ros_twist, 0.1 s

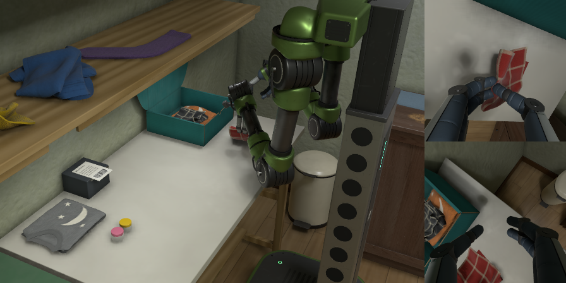R 411 -385 128, 40 -7 -91, -69 -68 -25, 40, tips 0 -29 145, 12 28 147, -12 28 147. L 366 -140 78, 3 -17 -98, 18 -97 17, 0, tips 0 4 141, 12 -6 145, -12 -7 144. Base. Camera -304 1533 1040, 38 -78 -49, -89 -45 3

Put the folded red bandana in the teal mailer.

right_twist: {linear: {x: 0.000, y: 0.000, z: 0.000}, angular: {x: 0.00, y: 0.00, z: 0.00}}
right_gripper: {position: 0.040}
right_thumb: {thumb_x: 0.000, thumb_y: 0.000, thumb_z: 0.000}
right_index: {index_x: 0.000, index_y: 0.000, index_z: 0.000}
right_middle: {middle_x: 0.000, middle_y: 0.000, middle_z: 0.000}
left_twist: {linear: {x: 0.000, y: -0.011, z: 0.053}, angular: {x: -0.17, y: -0.01, z: 0.00}}
left_gripper: {position: 0.000}
left_thumb: {thumb_x: 0.000, thumb_y: 0.000, thumb_z: 0.000}
left_index: {index_x: 0.000, index_y: 0.000, index_z: 0.000}
left_middle: {middle_x: 0.000, middle_y: 0.000, middle_z: 0.000}
cmd_vel: {linear: {x: 0.000, y: 0.000}, angular: {z: 0.00}}
